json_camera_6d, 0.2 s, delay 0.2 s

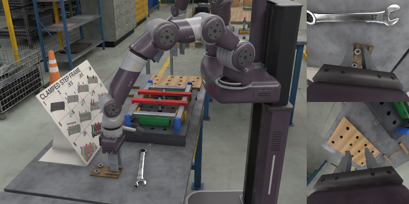R 135 -262 1727, 3 91 41, -76 29 -58, 42. L -128 215 1110, 3 91 40, -22 40 -89, 29. Base. Camera 643, -3 -91 -40
{"right": {"position": [0.135, -0.262, 1.727], "rotation": [0.649, 0.293, -0.702, -0.760, 0.287, -0.583], "gripper": 0.042}, "left": {"position": [-0.128, 0.215, 1.110], "rotation": [0.975, 0.061, -0.214, -0.220, 0.401, -0.889], "gripper": 0.029}, "base": [0.000, 0.000, 0.000]}

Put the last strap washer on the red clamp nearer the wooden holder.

{"right": {"position": [0.135, -0.262, 1.727], "rotation": [0.649, 0.293, -0.702, -0.760, 0.287, -0.583], "gripper": 0.042}, "left": {"position": [-0.128, 0.215, 1.110], "rotation": [0.975, 0.061, -0.214, -0.220, 0.401, -0.889], "gripper": 0.016}, "base": [0.000, 0.000, 0.000]}
